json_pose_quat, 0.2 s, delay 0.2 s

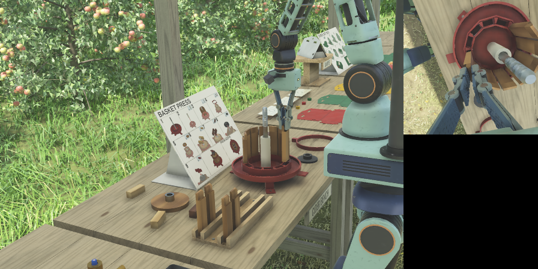R 331 -148 1008, 0 0 -100, 100 -1 0, 7. Base. Camera -276 1368 1509, 50 -81 -31, -86 -51 -6
{"arm": {"position": [0.331, -0.148, 1.008], "rotation": [0.001, 0.709, 0.705, 0.001], "gripper": 0.007}, "base": [0.000, 0.000, 0.000]}

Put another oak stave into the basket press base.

{"arm": {"position": [0.332, -0.147, 0.990], "rotation": [-0.002, 0.711, 0.703, -0.002], "gripper": 0.000}}
